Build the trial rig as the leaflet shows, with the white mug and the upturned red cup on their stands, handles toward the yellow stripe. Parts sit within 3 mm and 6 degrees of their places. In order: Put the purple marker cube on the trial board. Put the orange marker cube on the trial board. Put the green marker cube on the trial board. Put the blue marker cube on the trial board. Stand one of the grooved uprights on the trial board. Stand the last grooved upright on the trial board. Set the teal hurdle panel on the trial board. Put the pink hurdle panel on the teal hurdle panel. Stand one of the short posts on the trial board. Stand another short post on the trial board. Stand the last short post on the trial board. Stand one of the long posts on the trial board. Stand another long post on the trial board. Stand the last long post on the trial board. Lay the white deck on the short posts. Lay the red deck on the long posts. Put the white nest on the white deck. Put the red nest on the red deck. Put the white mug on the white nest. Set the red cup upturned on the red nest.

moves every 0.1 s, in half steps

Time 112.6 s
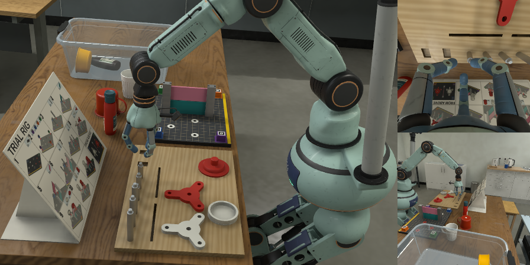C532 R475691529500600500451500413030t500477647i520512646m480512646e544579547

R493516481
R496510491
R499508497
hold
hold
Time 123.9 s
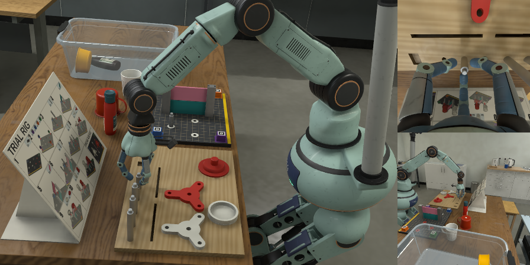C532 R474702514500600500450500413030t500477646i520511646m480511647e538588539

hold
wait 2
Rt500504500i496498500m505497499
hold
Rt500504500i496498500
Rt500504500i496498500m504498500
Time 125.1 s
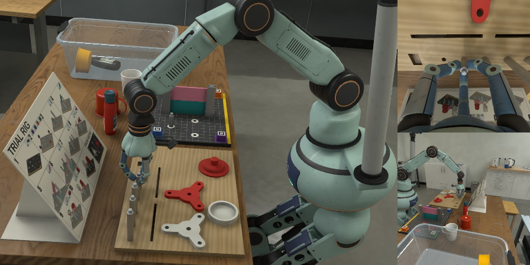C532 R474702514500600500451500413014t500486647i514507647m487508647e538588539

Rt500502498i494497497m505497497
Rt500506496i487493493m512493494
Rt500510494i482490489m517489490
R500494500t500511494
R500484500m516492491
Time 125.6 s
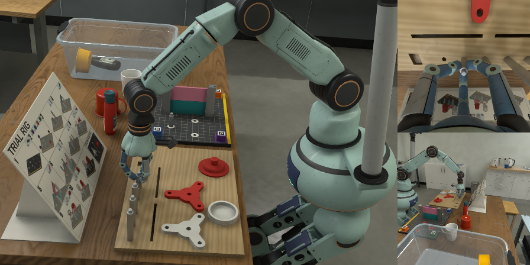C532 R474702514500600500451500413010t500487645i512506646m488506646e538588539

R505474508i483493491
R512468522
R522470544
R534476570
R542484587
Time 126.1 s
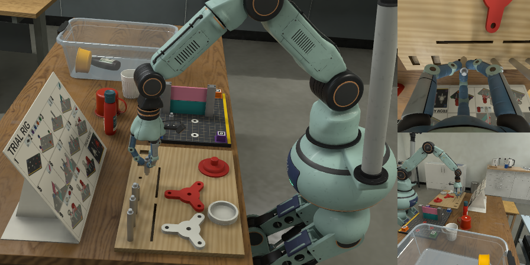C532 R480695526499600499451499413010t500487645i512506646m488506646e544580544

R546490592
R546494592
R545496591
R545496591
R546496592
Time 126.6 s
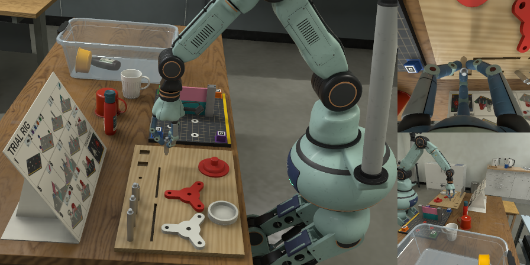C532 R492694551499600499451499413010t500487645i512506646m488506646e552570555

R548496593
R547496591
R545498591
R545498594
R546502592
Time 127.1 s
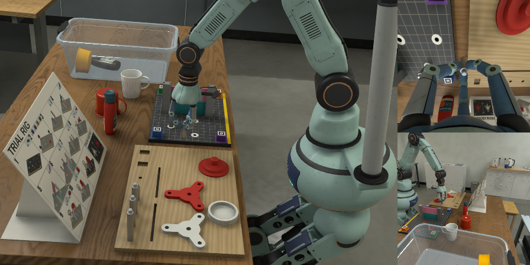C532 R505693576499600499451499413010t500487645i512506646m488506646e560565564

R543506586
R537510573
R527516555
R518518532
R508516514
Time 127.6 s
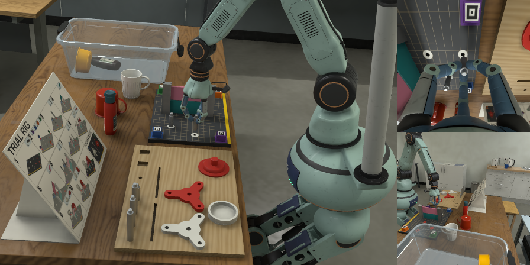C532 R513697591500600499451499413010t500487645i512506646m488506646e561565571

R501512506t500510495i482493490m517492490
R500508500
hold
R500502500
hold
hold
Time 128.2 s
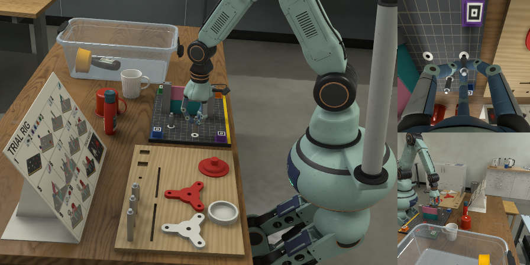C532 R513698592500600500451500413010t500487645i512506646m488506646e560566572

hold
R498508499
R499514497
R498514499
R500512500
R502510501
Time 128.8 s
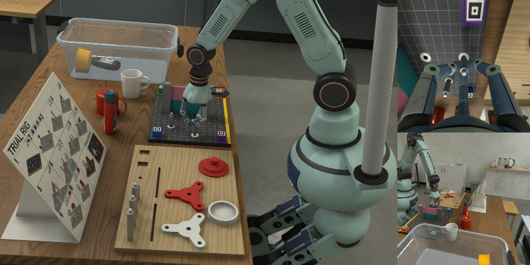C532 R513701591500600500451500413010t500487645i512506646m488506646e558567572

R502510501499500502500
R502510501
R502508501
R500504500499500502500
hold
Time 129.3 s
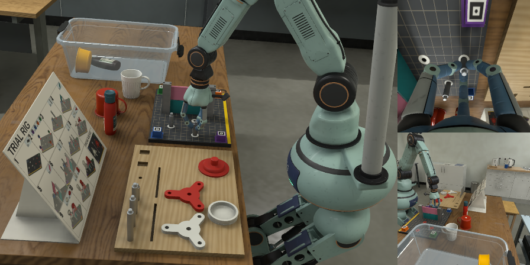C532 R513703591499600499451499413010t500487645i512506646m488506646e557568573

hold
Rt500507497i486495493m513495493
Rt500502499i495498498m505498498
Rt500499500i501500500m499500500
Rt500497500i503502500m497502500
Rt500495500i504503500m496503500
Rt500491500i507505500m493505500
Rt500493501
